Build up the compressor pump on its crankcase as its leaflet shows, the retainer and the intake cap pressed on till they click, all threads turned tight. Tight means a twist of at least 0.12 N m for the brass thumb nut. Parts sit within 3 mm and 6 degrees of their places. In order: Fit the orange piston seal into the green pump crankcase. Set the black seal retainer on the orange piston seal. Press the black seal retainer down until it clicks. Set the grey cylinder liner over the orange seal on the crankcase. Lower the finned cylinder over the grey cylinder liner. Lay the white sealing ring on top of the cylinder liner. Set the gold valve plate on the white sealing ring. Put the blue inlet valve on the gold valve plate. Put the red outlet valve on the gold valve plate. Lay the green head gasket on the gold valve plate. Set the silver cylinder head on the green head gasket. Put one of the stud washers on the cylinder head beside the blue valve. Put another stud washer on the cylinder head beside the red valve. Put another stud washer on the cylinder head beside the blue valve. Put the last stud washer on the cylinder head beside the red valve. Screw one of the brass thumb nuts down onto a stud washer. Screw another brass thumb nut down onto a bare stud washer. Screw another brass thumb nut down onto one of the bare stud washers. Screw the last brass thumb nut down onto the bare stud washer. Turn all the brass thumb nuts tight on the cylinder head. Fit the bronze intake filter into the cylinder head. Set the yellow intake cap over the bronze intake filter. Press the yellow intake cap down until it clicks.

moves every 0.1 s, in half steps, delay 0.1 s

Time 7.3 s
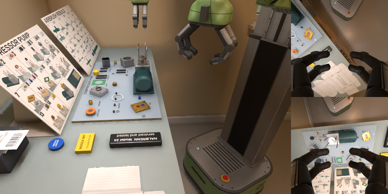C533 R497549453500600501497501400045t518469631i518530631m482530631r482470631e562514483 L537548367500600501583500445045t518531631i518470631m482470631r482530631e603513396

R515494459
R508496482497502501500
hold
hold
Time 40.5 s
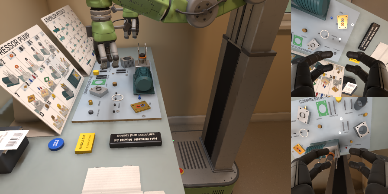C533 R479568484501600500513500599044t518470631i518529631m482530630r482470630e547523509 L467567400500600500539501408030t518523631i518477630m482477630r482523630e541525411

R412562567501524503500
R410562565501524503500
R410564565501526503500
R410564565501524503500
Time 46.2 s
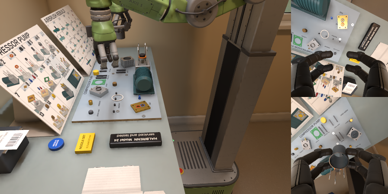C533 R474560485499600500553500585028t519477630i518521630m482522630r482477631e545521508 L467567400500600500539501408030t518523631i518477630m482477630r482523630e541525411

R597488428499504497500
R594496431501504498500
R578502443501504498500
R553502461
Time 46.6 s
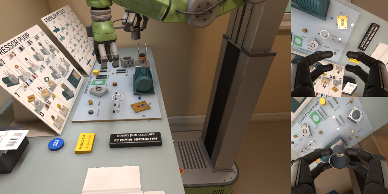C533 R492558471499600501555500583028t519477630i518521630m482522630r482477631e555521509 L468567400500600500539501408030t518523631i518477630m482477630r482523630e541525411

R530502480499502497500
hold
R504500500
hold
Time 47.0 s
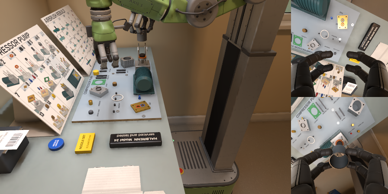C533 R496559469500600500556500583028t519477630i518521630m482522630r482477631e556522509 L467567400500600500539501408030t518523631i518477630m482477630r482523630e541525411

hold
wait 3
R504510502
R504522502
R503538503
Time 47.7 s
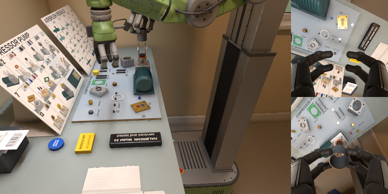C533 R496560469500600500556499583028t519477630i518521630m482522630r482477631e556523509 L467567400499600500539501408030t518523631i518477630m482477630r482523630e541525411

R501550503e508524506
R502556501
R503556499497500501500
R502548501
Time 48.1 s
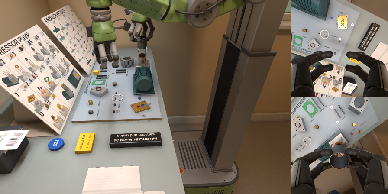C533 R496571469501600500556499583028t519477630i518521630m482522630r482477631e558529510 L467567400499600500539501408030t518523631i518477630m482477630r482523630e541525411

R504538502
R502526501
R502518501
R502510501
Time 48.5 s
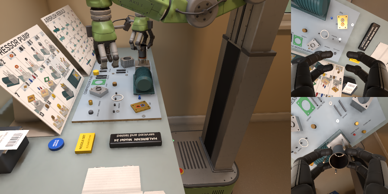C533 R496578469500600500556500583028t519477630i518521630m482522630r482477631e559533511 L467567400499600500539501408030t518523631i518477630m482477630r482523630e541525411

hold
hold
hold
R502506501
R502514501
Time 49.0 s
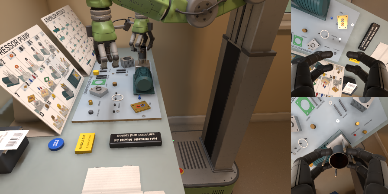C533 R496579469500600500556500583028t519477630i518521630m482522630r482477631e559533511 L467567400500600500539501408030t518523631i518477630m482477630r482523630e541525411

R502526501
R502532501
R504526502
R504516502
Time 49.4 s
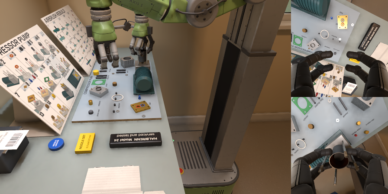C533 R496585469500600500556500583028t519477630i518521630m482522630r482477631e559535512 L467567400499600500539501408030t518523631i518477630m482477630r482523630e541525411

hold
R502502501
Rt500505498i500489496m500490496r500513494
Rt500504498i500491496m500492496r500511494
